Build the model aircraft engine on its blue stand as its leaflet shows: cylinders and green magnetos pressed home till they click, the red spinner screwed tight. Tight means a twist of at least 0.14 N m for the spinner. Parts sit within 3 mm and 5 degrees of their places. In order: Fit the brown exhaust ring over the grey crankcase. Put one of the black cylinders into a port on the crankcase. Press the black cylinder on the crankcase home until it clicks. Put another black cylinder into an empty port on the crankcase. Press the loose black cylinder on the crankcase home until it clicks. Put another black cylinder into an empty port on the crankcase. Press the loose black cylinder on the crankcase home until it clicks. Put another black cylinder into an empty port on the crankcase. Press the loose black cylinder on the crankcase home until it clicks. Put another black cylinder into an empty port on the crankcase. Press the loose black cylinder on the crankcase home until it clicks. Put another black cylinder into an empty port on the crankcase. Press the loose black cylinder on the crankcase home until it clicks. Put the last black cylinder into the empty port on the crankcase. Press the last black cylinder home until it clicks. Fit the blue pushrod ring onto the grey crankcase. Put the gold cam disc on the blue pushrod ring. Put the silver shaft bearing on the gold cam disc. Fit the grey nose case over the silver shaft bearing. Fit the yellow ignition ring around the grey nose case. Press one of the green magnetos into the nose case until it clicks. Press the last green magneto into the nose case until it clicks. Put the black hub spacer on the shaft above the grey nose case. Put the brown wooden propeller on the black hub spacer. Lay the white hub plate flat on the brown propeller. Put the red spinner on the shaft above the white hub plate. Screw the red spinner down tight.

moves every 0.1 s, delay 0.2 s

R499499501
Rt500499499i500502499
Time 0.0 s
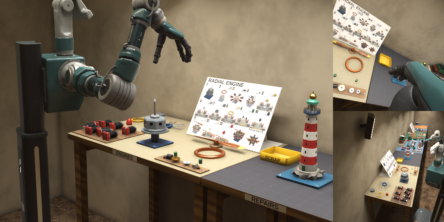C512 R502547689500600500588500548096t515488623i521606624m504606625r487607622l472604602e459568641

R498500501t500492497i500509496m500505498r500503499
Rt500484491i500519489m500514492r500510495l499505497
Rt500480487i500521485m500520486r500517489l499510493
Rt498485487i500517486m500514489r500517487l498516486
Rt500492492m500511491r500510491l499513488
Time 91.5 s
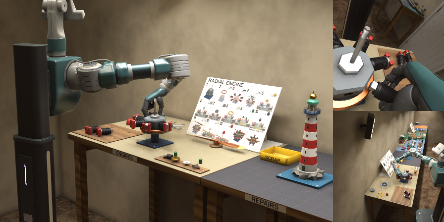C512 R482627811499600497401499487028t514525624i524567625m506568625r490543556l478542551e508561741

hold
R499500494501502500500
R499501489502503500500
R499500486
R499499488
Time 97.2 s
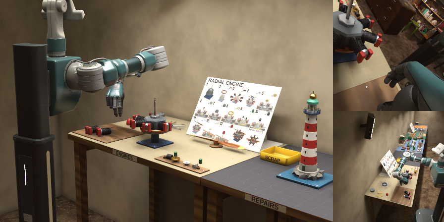C512 R440625818503600500497500400043t515518624i524576625m506576625r490540566l479539559e486557782

R471506496499476502500
R481504498499483501500
R490502499500491501500
hold
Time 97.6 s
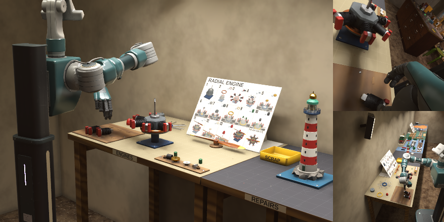C512 R426628816500600500537500407043t515518624i524576625m506576625r490540566l479539559e474554792

hold
hold
R499506499
R498513499
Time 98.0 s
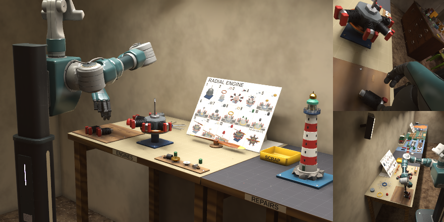C512 R424629816500600500542500409043t515518624i524576625m506576625r490540566l479539559e472555793

R498521499
R498526499500501499500
R498527499
R499524500
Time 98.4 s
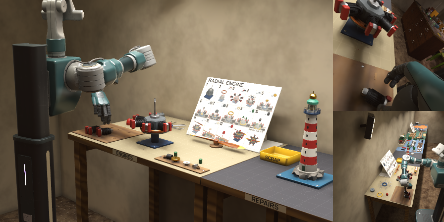C512 R424634816500600500542500409043t515518624i524576625m506576625r490540566l479539559e472558794

R499520500
R499515499
R499508499
hold
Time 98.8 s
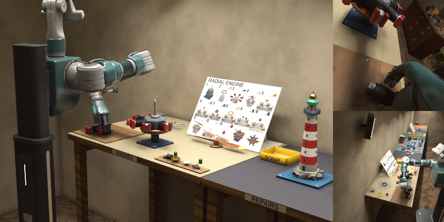C512 R424645816500600500541500409043t515518624i524576625m506576625r490540566l479539559e470564796

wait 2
Rt500505500i500495500m500495500
hold
Ri500495500m500495500
Rt500504500i500495500m500495500
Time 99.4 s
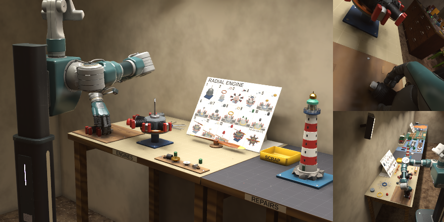C512 R424647816500600500541500409038t515520624i524573625m506573625r490540566l479539559e470566796

Rt500504500i500495500m500495500
Rt500499500i500495500m500495500
Rt500507499i499497499m500498499r500500499
Rt501516496i499495498m500496497r500500497l500500498
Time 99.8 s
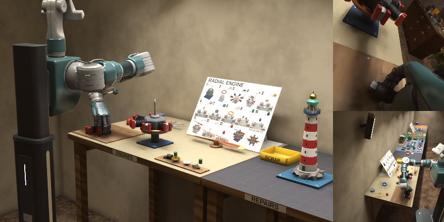C512 R424647816500600500541500409031t515523625i524568626m506568626r490540566l479539559e470566796

Rt502523494i499493498m500493497l501500497
Rt502520495i499491498r500500497
R499496499i499490498m499490497r500500497l501501497
R499488499i499489497r500500497
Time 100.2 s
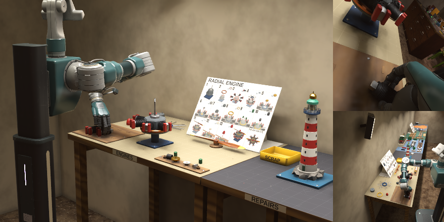C512 R424647816500600500541500409028t515525624i524568625m507569625r490540564l479539557e470566796

R500474500r500500497l500500498
R501460500500501500500r500500497l500500498
R508451498499505500500
R520447496499511500500r500501497l500501498e519465479
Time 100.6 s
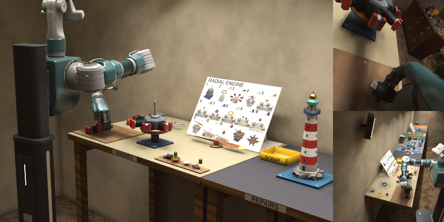C512 R424639816500600500541500409028t515525624i524568625m506568625r490540560l479539554e471562795

R534453494500518500500e524459470
R546466492500524500500e531469462
R551480491500528500500r499501499l500501499
R549489491499530500500
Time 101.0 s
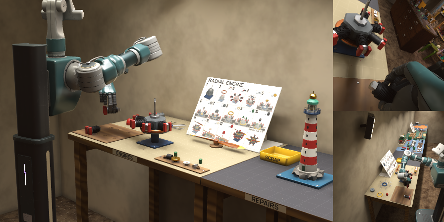C512 R435619814500600500522500403028t515525624i524568625m506568625r491541557l479540552e478548787

R543493493499530499500
R536495494500530499500r500502499
R531495494500530499500
R529496494500531499500
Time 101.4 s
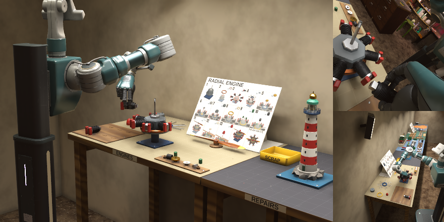C512 R454614811499600499484499401028t515525624i524568625m506568625r490542556l478541551e492545770

R527496495500531499500e514501472
R525496495500530500500e514505471
R523496496500530500500e513508472
R522497496500530499500
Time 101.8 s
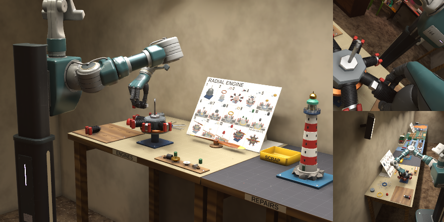C512 R469612809500600500437500422028t515525624i524568625m506568625r490543556l478541551e500546757

R521497496500530499500
R520497496500530500500
R519497496500530500500
R518497496500530499500
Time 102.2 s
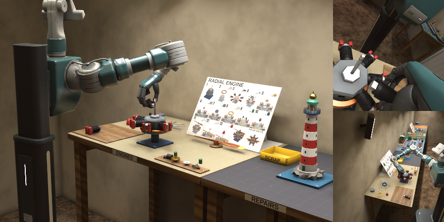C512 R479611808499600500409499458028t515525624i524568625m506568625r490543556l478541551e505548745

R518497496500530499500
R518498497500530499500
R518500497501530500500e502503471
R518502497501530500500
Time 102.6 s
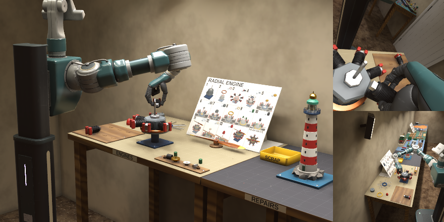C512 R488610806499600499400499502028t515525624i524568625m506568625r490543556l478541551e508550732

R518506496500531499500
R517511496500531499500
R516519497500528500500e501518476
R513529497500523500500e501521481
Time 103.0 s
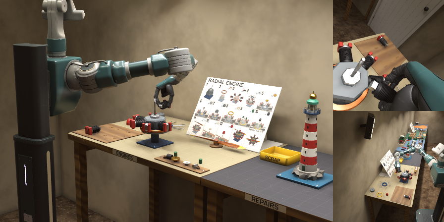C512 R497612805499600500411499546028t515525624i524568625m506568625r490543556l478541551e509552719

R509533498500516499500
R503528499500508499500
R500518499
hold
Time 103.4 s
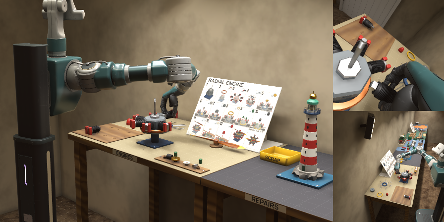C512 R502623804499600500428499569028t515525624i524568625m506568625r490543556l478541551e509559711

hold
hold
hold
R495499496501499500500
R491499493501498500500
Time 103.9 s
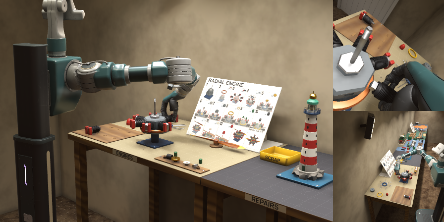C512 R502627804499600500429499571028t515525624i524568625m506568625r490543556l478541551e509560711

R489499491
R490499492
R493499495
hold
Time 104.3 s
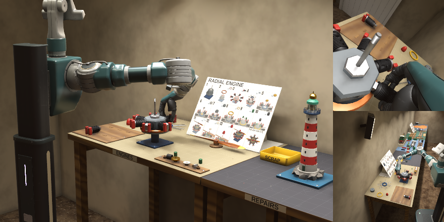C512 R500627802499600501428499569028t515525624i524568625m506568625r490543556l478541551e509561708

hold
Rt501510498i499495499m500496499
Rt501500500i500501500m500499500
Rt500499500m500501500
R498500499t500499500i500502500m500502500
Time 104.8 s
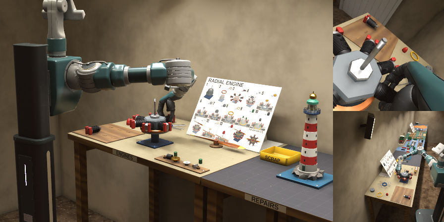C512 R499627801499600501428499569029t515524624i524568625m506568625r490543556l478541551e508562707

Rt500499500i500502500m500502500
Rt500498500i500503500m500503500
Rt501494500i500507500m500507500r500498504l500500502
Rl500499503
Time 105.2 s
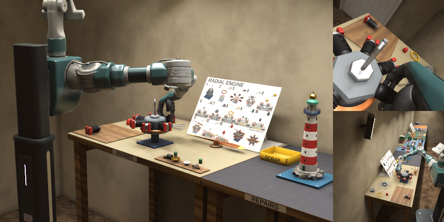C512 R498627801499600501428499569033t514522625i524570625m506570625r490543556l478541551e508562707

Rr500498507l501498506
Rt500499500
Rr500500503l500500503
Rr500500502l500500502
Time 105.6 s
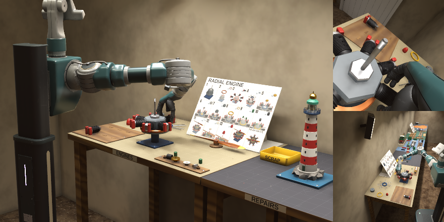C512 R498627801499600501428499569045t515516625i524577625m506577625r490541561l478540555e508562707

R502499503r500500502l500500502
R507499508499500501500
R515499515497501502500r500500501
R522499521496501503500
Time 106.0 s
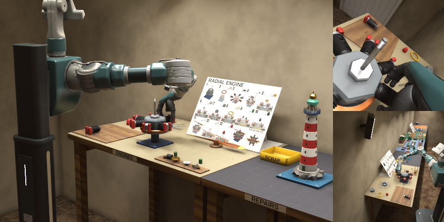C512 R499627801499600501428499569046t515516625i524577625m506577625r490541565l478539559e509561708

R524499519495501504500
R523499509495501504500
R517499497496501503500
R507499488497500503500
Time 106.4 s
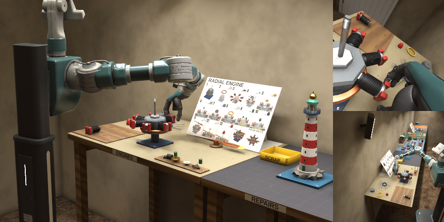C512 R506627808495600497429499570046t515516625i524577625m506577625r490541566l478539559e510560720

R497499484
R489499485
R485500485
R482501483i502499500
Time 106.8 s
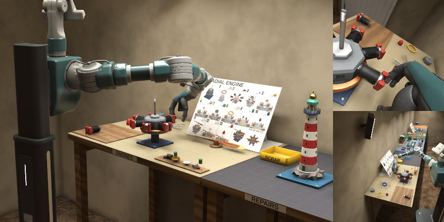C512 R512627806490599491429499571046t515516625i523578625m506577625r490541566l478539559e510561720

R482502483i505499501
R483502486m501500500
Ri510497501
Ri511496500
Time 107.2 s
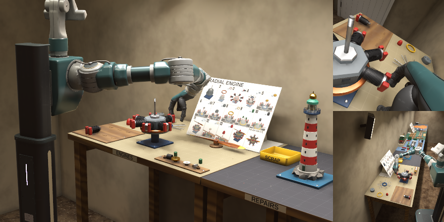C512 R510627803491599493432499573047t515516625i515579625m505578625r490541566l478539559e510561714

Ri512495500
Ri512494500
Ri513493500
R488502492t500502500i510498500m502498500
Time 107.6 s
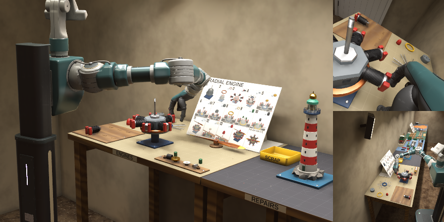C512 R510626803491599493434499575048t515516625i515580625m504578625r490541566l478539559e509561713

R494502498i509498500
R501497506t500501500e502495528
R508486513
R504471515499490500500i504497501
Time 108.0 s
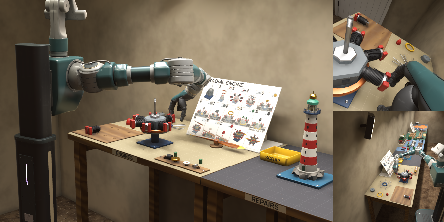C512 R511627804490599492433499574047t515517625i517580625m505578626r490541566l478539559e509561714

R491459513500481500500t500503499i501500500m500498499
R475462511501473499500t500509499i500497500m500495499r500500499l500500499
R463476509502467499500t500499500i500498500m500499500r500500501l500500501
R458491507501464500500m500502500
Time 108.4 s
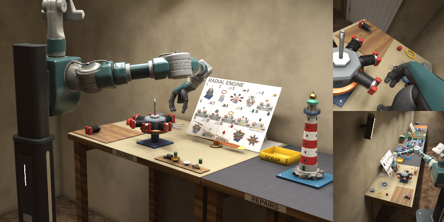C512 R512618807491599490426500567044t515518625i524578626m506576625r490541566l478539559e509556725

R457500506501464500500e495494533
R457503506502464500500m500501500
R456503506502464500500l501500500
R456503506501464501500
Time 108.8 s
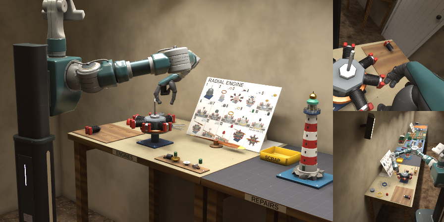C512 R495610812498599489401500517043t515518624i524576626m506576625r490541566l478539560e508553737

R457503506501464501500
R457504506501464501500
R457503506502464501500
R457503505502464501500e481496538
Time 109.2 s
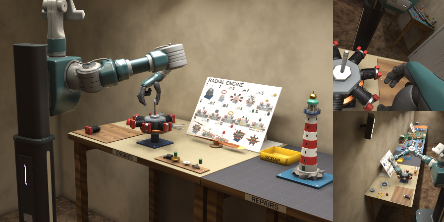C512 R477612814503600492407500464043t515518624i524576626m506576625r490541566l479539560e504552752

R457503505501464501500
R457503506501464501500
R457504506501464502500
R458504506500464502500
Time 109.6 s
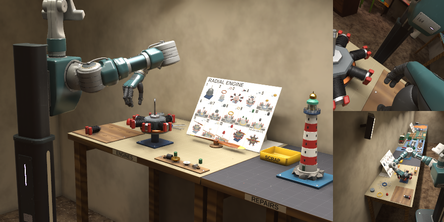C512 R459613817505600496439500421043t515518624i524576626m506576625r490541566l479539560e496550767

R458503506500464502500e466492535
R457504506500464502500e462487533
R457503506500464502500e462491530
R458504506500464502500
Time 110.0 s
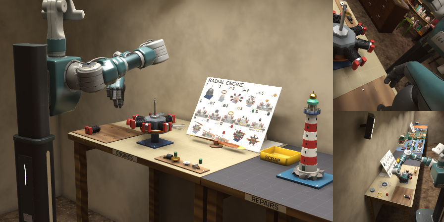C512 R441615820504600499489500401043t515518624i524576626m506576625r490541566l479539560e483549783

R458504507500464502500
R459510506499466501500e460502524
R462521506499469501500e467518522
R472526504500476501500e481534517
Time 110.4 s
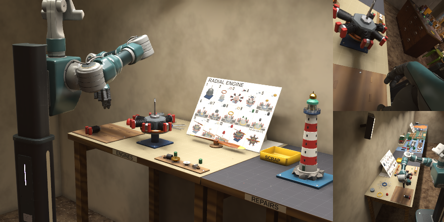C512 R423617822501600500542500409043t515518624i524576626m506576625r490541566l479539560e467547795

R485526502500487501500e494539510
R495518500e500528504
R499508499
hold
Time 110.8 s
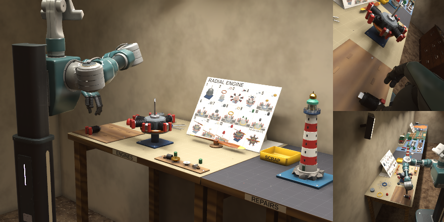C512 R410627824500600499571500429043t515518624i524576626m506576625r490541566l479539560e457558802

hold
R499500499
hold
hold
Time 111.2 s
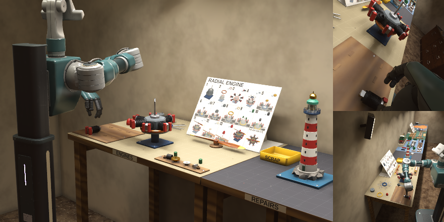C512 R410629824500600500571500429043t515518624i524576626m506576625r490541566l479539560e457561802

R500501499
hold
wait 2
R499505499e500511501
R498513499500499500500e501521501
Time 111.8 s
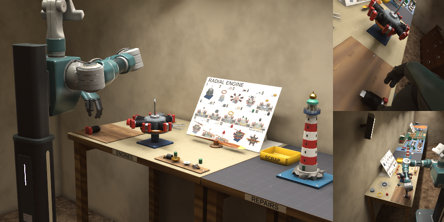C512 R411629824500600500571500429043t515518624i524576626m506576625r490541566l479539560e458561802

R498521498
R497526498
R497527498e500532499
R498524499e500534498
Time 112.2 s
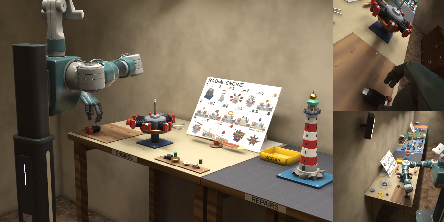C512 R410634824500600499571500430043t515518624i524576626m506576625r490541566l479539560e458568802

R500520499e500522498
R500514499e498515499
R499508499
hold
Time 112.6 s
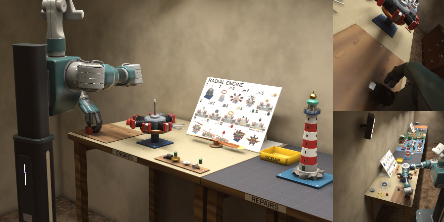C512 R410645824500600499571500430043t515518624i524576626m506576625r490541566l479539560e457579802

hold
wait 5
Rt500505500i500495500m500496500
hold
Rt500505500i500494500m500496500
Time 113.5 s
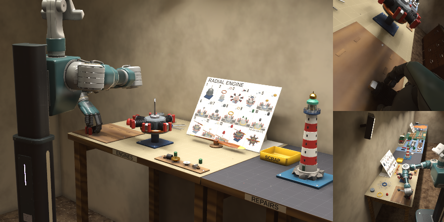C512 R410647824500600500571500430043t515518624i524576626m506576625r490541566l479539560e457581802

Rt500504500i500494500m500496500
Rt500504500i500494500m500496500
Rt500499500i500499500m500496501
Rm500499501
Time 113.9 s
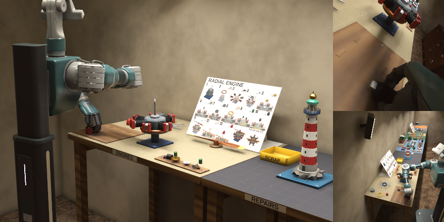C512 R410647824500600500571500430031t515523625i524568626m506570625r490541566l479539560e457581802

Rt501509498i499495498m500498499r500500499l500500499
Rt501518496i499490498m500495497r500500497l500500497
Rt502523494i499488497m500492496
R500495500t502521495r500500497l501500497
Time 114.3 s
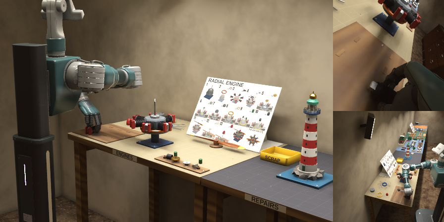C512 R410647824500600500571500430030t515523624i523567625m506568625r490541566l479539559e457581802

R500488500r500500497
R500476500501500499500r500500497l500500498
R500463500501499499500m499492497r500500497l500500498e502473502
R505452500500493500500
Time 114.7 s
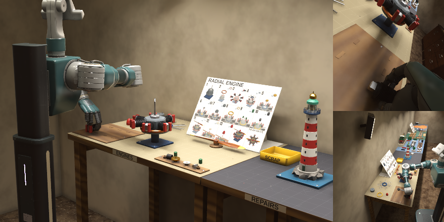C512 R410643824500600500571500430028t515524624i524567626m507568625r490540562l479540556e458580802

R511445502499486500500r500501497l500501498e506442496
R516445503499479500500e506430490
R519452503500474500500r500501498l500501498e506429483
R521461503500471500500e505435477
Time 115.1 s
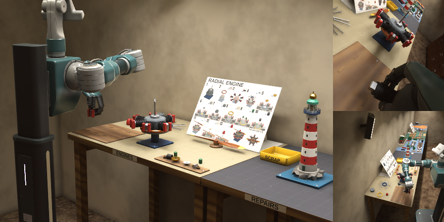C512 R413622825500600500581500441028t515524624i524567626m506568625r490541559l479540553e460563801

R523467503499471500500t503520494r499501498l500501498e504440473
R523473504499471500500e505448470
R522476504499471500500e513465471
R521478504499470500500e523482472
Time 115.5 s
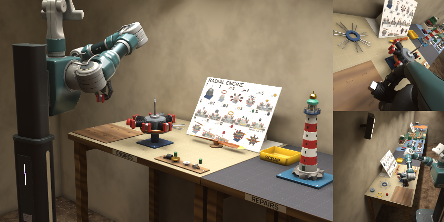C512 R423606826500600500598500480028t515525624i524567626m506568625r490542556l478541551e462534792

R522479504500470500500e529490471
R522479503500470500500
R521479503500471500500
R520480503500471500500
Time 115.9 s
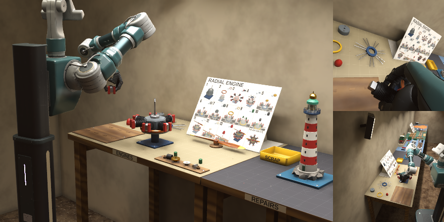C512 R433597828500600500597500524028t515525624i524567626m506568625r490542556l478542551e471523779

R520480504500472499500
R517483503500476499500
R511488502500482500500e521511478
R506492501500489500500
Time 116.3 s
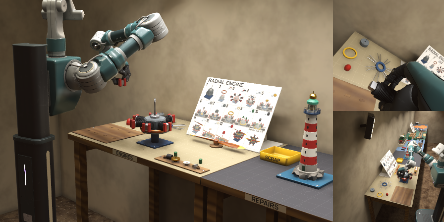C512 R442588830501600500579499561028t515525624i524567626m506568625r490542556l478542551e484523765

hold
hold
hold
hold
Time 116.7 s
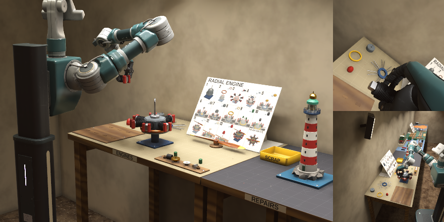C512 R445586830501600500570499572028t515525624i524567626m506568625r490542556l478542551e490526759

hold
hold
R498500500
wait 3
B499498500
